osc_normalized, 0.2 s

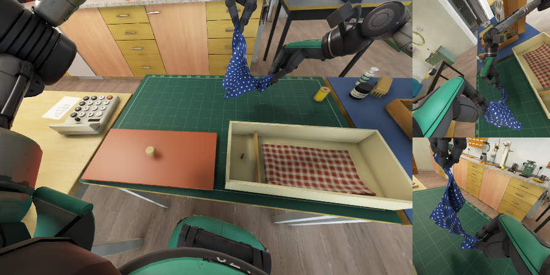R 630 -56 146, -17 41 -90, 83 54 9, 0, tips 17 45 124, 26 52 126, 5 39 121, -10 43 56, -22 41 51. L 607 67 289, 2 -4 -100, -44 90 -5, 0, tips 13 -43 124, 22 -48 125, 6 -48 126, -11 -43 56, -22 -42 51. Base. Camera 187 23 421, 52 21 -83, 27 -96 -7

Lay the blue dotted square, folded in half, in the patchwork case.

[0.013, 0.034, -0.084, 0.049, 0.019, 0.029, 1.00, 0.000, 0.000, 0.000, 0.000, 0.000, 0.000, 0.000, 0.000, 0.000, 0.000, 0.000, 0.000, 0.000, 0.000, 0.000, 0.002, -0.005, 0.000, 0.000, 0.000, 0.000, 1.00, 0.000, 0.000, 0.000, 0.000, 0.000, 0.000, 0.000, 0.000, 0.000, 0.000, 0.000, 0.000, 0.000, 0.000, 0.000, 0.000, 0.000, 0.000]
